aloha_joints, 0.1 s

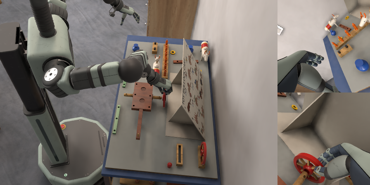R joints 114 22 50 108 61 29 9, 541 -156 111, 7 -3 -100, 96 -27 8, 6, tips 13 30 105, 20 48 105, 5 47 105, -9 36 47. L joints 142 79 41 125 54 17 -55, 467 336 183, 8 0 -100, -99 7 -8, 81, tips 13 10 103, 18 -89 104, 3 -90 105, -11 -90 102. Torso joints 738. Base. Camera 207 -950 1171, 15 60 -78, 97 -23 2
[2.487, 1.380, 0.721, 2.173, 0.949, 0.288, -0.960, 1.00, 0.013, 0.010, 0.103, 0.018, -0.089, 0.104, 0.003, -0.090, 0.105, -0.011, -0.090, 0.102, 1.992, 0.381, 0.881, 1.889, 1.072, 0.499, 0.158, 0.07, 0.013, 0.030, 0.105, 0.020, 0.048, 0.105, 0.005, 0.047, 0.105, -0.009, 0.036, 0.047, 0.738, 0.000, 0.000, 0.000]

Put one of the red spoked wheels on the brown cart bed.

[2.487, 1.380, 0.721, 2.173, 0.949, 0.288, -0.959, 1.00, 0.013, 0.010, 0.103, 0.018, -0.089, 0.104, 0.003, -0.089, 0.105, -0.011, -0.090, 0.102, 1.993, 0.383, 0.886, 1.886, 1.073, 0.471, 0.149, 0.00, 0.014, 0.041, 0.100, 0.019, 0.044, 0.104, 0.005, 0.041, 0.102, -0.009, 0.037, 0.047, 0.738, 0.000, 0.000, 0.000]
